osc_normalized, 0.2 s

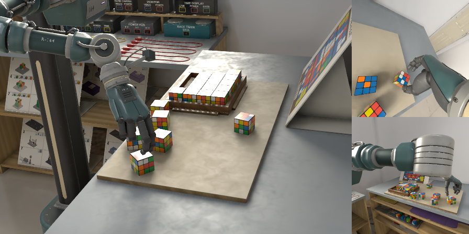R 474 -482 88, 0 -1 -100, 79 -62 0, 50, tips 15 14 125, 24 79 126, 6 80 126, -10 40 66, -22 40 59. Base. Camera 942 -1360 657, -35 82 -46, 93 36 -6

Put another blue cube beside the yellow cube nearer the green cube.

[0.000, -0.008, -0.092, 0.003, 0.001, -0.015, -0.06, 0.000, 0.000, 0.000, 0.000, 0.000, 0.000, 0.000, 0.000, 0.000, 0.000, 0.000, 0.000, 0.000, 0.000, 0.000, 0.000, 0.000, 0.000]
